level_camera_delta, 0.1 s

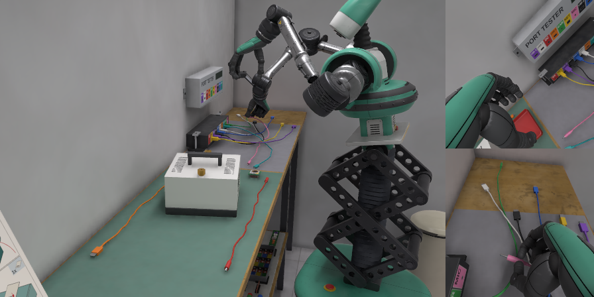R 120 482 1959, -45 88 14, 55 15 82, 0, tips 18 36 107, 19 54 108, 6 44 65, -10 42 58, -22 41 53. L 88 230 1527, 0 100 0, 89 0 -45, 61, tips 15 -9 125, 21 -85 126, 4 -85 125, -12 -86 122, -27 -87 110. Base. Camera 538, 0 30 95, 100 -1 0

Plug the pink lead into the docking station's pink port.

R485506494499482501500t500504499i501496498m500500500r500500501l500500500 L500500500500500500501t500500500i500501500m500500500r500500500l500500500 B500500500
